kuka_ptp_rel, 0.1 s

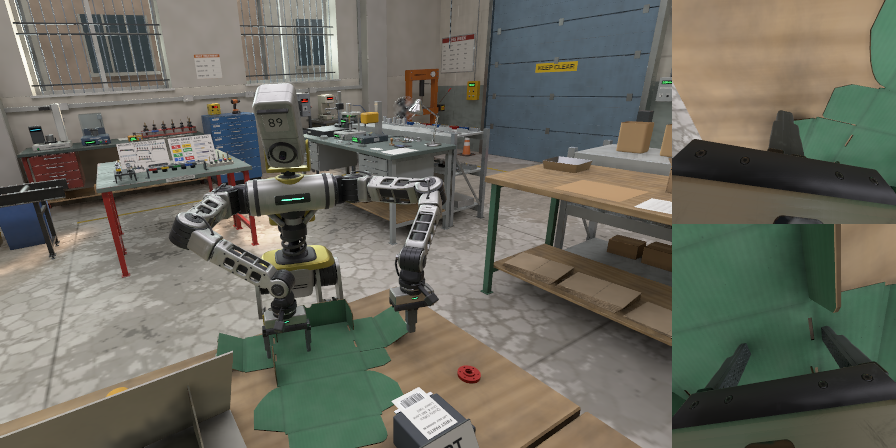R joints 93 18 -120 89 -86 61 -112, 447 -70 835, 0 0 -100, 2 -100 0, 100. L joints 98 44 -118 84 -81 68 -141, 498 272 883, 0 0 -100, 3 -100 0, 0. Torso joints 421. Base. Camera 1390 -75 1541, -93 16 -34, 18 98 -5

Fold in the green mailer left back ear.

L: PTP_REL {A1 -1.04, A2 -2.43, A3 0.32, A4 -0.34, A5 -0.44, A6 -0.59, A7 2.30}
L: GRIP(0.3)
